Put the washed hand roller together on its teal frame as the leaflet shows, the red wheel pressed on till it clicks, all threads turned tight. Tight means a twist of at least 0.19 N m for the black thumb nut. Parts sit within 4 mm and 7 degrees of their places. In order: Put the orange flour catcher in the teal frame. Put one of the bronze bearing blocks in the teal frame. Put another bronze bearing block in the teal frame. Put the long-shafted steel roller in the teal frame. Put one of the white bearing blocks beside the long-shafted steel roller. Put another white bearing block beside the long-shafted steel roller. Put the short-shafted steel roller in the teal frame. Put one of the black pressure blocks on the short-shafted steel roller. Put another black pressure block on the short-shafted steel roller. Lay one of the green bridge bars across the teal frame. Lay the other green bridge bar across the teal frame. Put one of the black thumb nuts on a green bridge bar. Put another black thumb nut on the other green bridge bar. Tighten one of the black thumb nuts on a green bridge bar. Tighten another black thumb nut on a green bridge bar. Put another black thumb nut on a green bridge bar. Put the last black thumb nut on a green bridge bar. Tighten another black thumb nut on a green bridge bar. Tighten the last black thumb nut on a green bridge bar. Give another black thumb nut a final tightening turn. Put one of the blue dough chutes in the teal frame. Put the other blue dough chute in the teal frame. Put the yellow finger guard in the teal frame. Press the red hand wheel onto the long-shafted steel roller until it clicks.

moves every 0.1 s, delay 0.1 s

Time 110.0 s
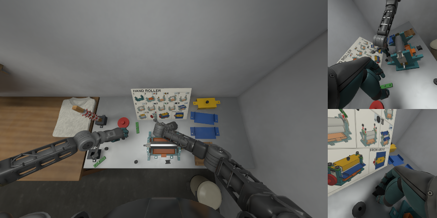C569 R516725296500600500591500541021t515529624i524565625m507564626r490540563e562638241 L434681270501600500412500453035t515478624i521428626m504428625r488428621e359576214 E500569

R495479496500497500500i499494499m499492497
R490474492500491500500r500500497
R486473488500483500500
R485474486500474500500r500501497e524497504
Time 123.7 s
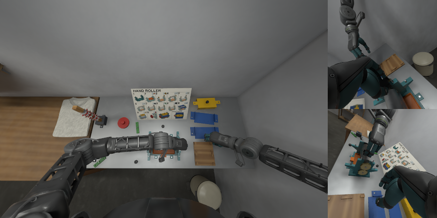C569 R574678263499600499416500554033t515523624i524570625m506571625r490541566e644570207 L525683256500600499400500501020t515472624i524437625m507436625r490458556e411628249 E500569

L504514505
L499509500
hold
hold
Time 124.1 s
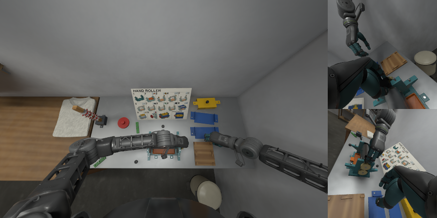C569 R574678263499600499416500554033t515523624i524570625m506571625r490541566e644570207 L527688259500600499400500500020t515472624i524437625m507436625r490458556e414629249 E500569

hold
hold
L501506500499498499500
L501511500499497498500
L501509499
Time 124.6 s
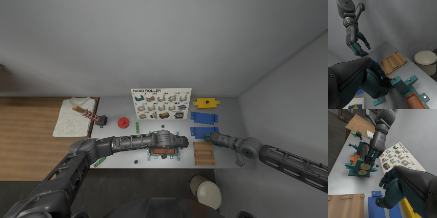C569 R574678263499600499416500554033t515523624i524570625m506571625r490541566e644570207 L527689259501600498400501498020t515472624i524437625m507436625r490458556e414630247 E500569

hold
hold
hold
Lt501492499i499504499m499504499r500499500
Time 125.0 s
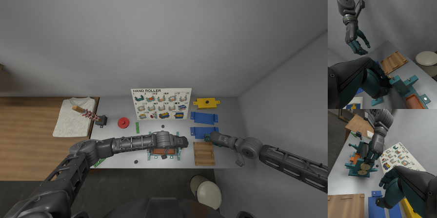C569 R574678263499600499416500554033t515523624i524570625m506571625r490541566e644570207 L527691259502600498400502498020t515472624i524437625m507437625r490458556e414630247 E500569

Lt500499500i500501500m500501500r500499500
Lt500502500i500498500m500498500r500501500
Lt500503500i500496500m500496500r500501500
Lt500504500i500495500m500495500
